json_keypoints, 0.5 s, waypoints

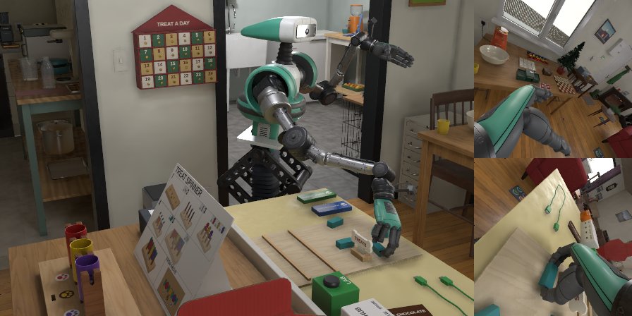R 509 -671 826, -28 -17 -94, 55 -84 -1, 50, tips 15 11 124, 23 77 126, 6 76 125, -10 40 66, -21 39 60. L 477 311 1226, 55 -75 -37, -77 -63 12, 96, tips 15 12 123, 21 -106 124, 4 -106 125, -13 -107 122, -28 -104 102. Base. Camera 587 -2144 1592, -31 89 -32, 95 33 -1
{"right": {"points": [542.9, -650.2, 939.6, 489.8, -641.7, 826.8, 528.0, -700.4, 826.1], "thumb": [15.0, 11.3, 124.5], "index": [23.3, 76.6, 125.8], "middle": [6.4, 75.8, 125.3], "ring": [-10.0, 40.2, 65.8], "little": [-21.1, 39.3, 59.6]}, "left": {"points": [410.8, 400.9, 1270.4, 432.5, 274.9, 1232.8, 521.5, 347.9, 1218.5], "thumb": [15.1, 12.0, 123.1], "index": [21.1, -105.7, 124.2], "middle": [4.0, -106.2, 125.3], "ring": [-12.5, -106.9, 121.5], "little": [-28.1, -104.4, 102.2]}, "base": [0.0, 0.0, 0.000]}

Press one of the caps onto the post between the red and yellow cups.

{"right": {"points": [542.7, -650.0, 953.8, 494.4, -649.3, 841.1, 522.0, -691.6, 840.4], "thumb": [17.8, 47.6, 115.5], "index": [22.0, 57.6, 121.6], "middle": [5.9, 59.7, 120.1], "ring": [-9.9, 40.2, 63.3], "little": [-21.1, 39.3, 57.6]}, "left": {"points": [410.9, 400.7, 1270.6, 432.6, 274.7, 1233.0, 521.6, 347.8, 1218.6]}}
